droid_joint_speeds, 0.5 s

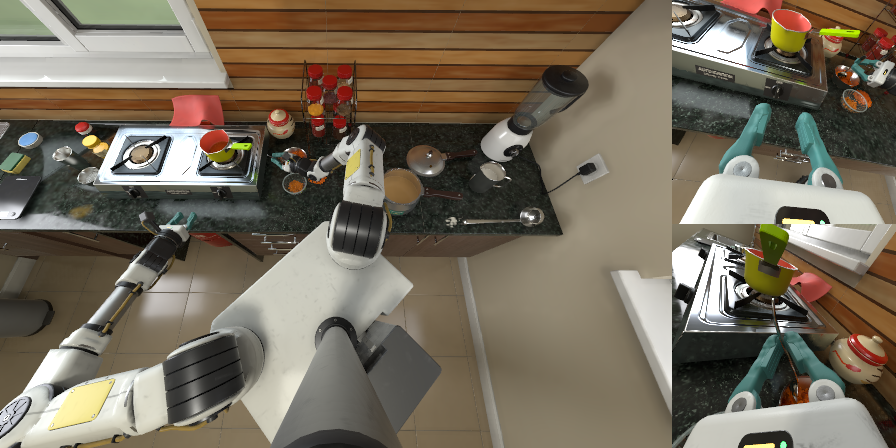R joints 57 98 35 78 -83 -49 143, 581 -274 145, 93 36 -10, 35 -74 57, 1. L joints 67 92 62 111 24 -3 -125, 533 110 234, 63 -63 -45, -70 -71 0, 29. Torso joints 887. Camera -17 -40 913, 26 -25 -93, -70 -71 0

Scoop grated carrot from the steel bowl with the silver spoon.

[-0.06, 0.09, -0.02, -0.07, 0.01, 0.06, -0.44, 1.00, 0.00, -0.01, 0.00, 0.00, 0.00, 0.00, 0.00, 0.60, -0.002]
